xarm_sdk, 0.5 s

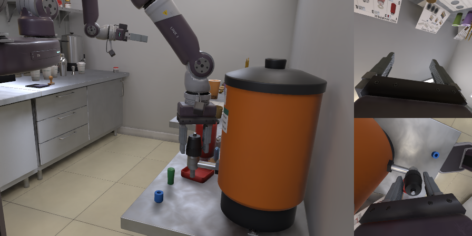R 563 -180 144, 0 1 -100, -100 -7 0, 53. L 418 448 419, 99 9 -12, -9 100 1, 94. Base. Camera 434 -898 430, 11 96 -27, 99 -10 4
right.set_servo_cartesian([562.7, -180.2, 144.0, 179.8, 0.3, -86.2])
right.set_gripper_position(479)
left.set_servo_cartesian([418.2, 448.2, 418.7, 173.6, 82.9, 178.7])
left.set_gripper_position(850)
base.move(0.0, 0.0, 0.0)

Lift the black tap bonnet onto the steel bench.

right.set_servo_cartesian([562.5, -179.7, 143.8, 179.5, -0.1, -148.8])
left.set_servo_cartesian([418.3, 448.3, 418.6, 173.3, 82.9, 178.5])
base.move(-0.1, -0.1, 0.0)
